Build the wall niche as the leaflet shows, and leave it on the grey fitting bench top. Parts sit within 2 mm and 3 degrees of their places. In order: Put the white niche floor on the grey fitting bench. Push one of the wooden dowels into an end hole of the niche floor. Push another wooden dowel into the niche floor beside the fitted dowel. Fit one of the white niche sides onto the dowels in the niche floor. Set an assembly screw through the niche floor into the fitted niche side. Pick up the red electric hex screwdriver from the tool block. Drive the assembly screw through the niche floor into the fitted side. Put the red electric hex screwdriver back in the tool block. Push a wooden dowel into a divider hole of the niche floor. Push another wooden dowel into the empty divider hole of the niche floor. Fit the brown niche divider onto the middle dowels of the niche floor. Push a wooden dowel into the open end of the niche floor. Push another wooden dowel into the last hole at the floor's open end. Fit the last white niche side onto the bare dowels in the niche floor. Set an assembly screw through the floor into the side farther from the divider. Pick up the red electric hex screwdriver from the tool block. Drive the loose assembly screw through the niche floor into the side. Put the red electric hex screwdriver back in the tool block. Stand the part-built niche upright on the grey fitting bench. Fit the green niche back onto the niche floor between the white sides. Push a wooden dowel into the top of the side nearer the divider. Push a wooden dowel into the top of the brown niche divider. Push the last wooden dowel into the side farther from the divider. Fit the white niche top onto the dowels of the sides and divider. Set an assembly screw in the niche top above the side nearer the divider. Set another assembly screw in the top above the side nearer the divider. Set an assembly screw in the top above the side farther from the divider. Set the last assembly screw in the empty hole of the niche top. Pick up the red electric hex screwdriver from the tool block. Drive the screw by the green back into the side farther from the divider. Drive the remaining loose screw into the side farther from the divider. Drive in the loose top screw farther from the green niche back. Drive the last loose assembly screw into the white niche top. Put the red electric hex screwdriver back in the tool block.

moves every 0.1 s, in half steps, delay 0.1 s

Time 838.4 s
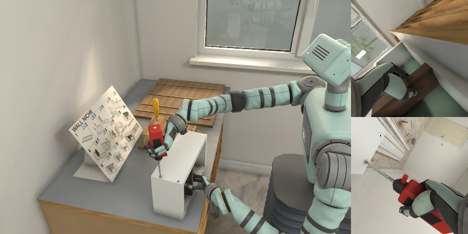C531 R471645438407535488515507401010t514524605i518552600m504541590e557643516 L503705461405517527472500404011t511473604i517449605m505449605e594708384

R496504507
hold
hold
hold
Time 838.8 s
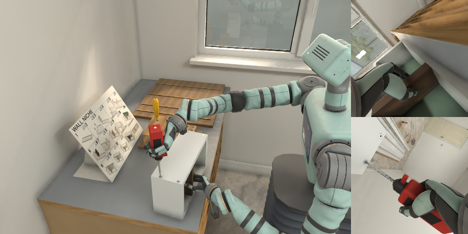C531 R471645439407535487516507402010t514524605i518552600m504541590e557643516 L504705461405517528472500404011t511473604i517449605m505449605e594708383

hold
R496506507
hold
hold
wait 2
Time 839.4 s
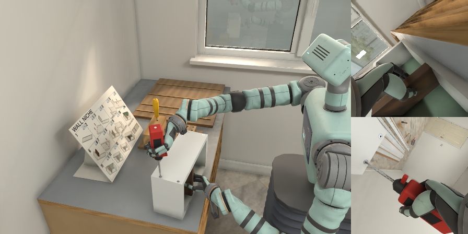C531 R471645439407535487516507402010t513524605i518553600m504541590e557643516 L504705461405517528472500404011t511473604i517449605m505449604e594708383

hold
hold
hold
hold
R495506505
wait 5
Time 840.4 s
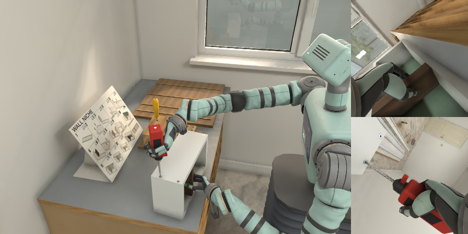C531 R471645438407535487516507402010t513524605i518553600m504541590e557643516 L504705461405517528472500404011t511473604i517449605m505449604e594708383

hold
R496500507
R497494505
R498486506
R501478504
R503462503
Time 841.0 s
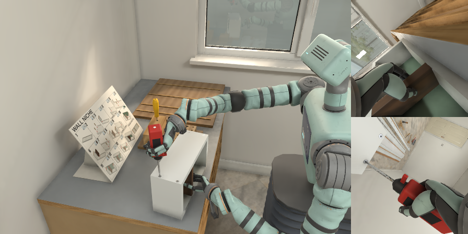C531 R470644439407534488515508401010t515524605i518552600m504541590e557643516 L503705462405517528472500404011t511473604i517449605m505449604e594708383

R506448500
R506458500
R504468501 L505500497
R501480502
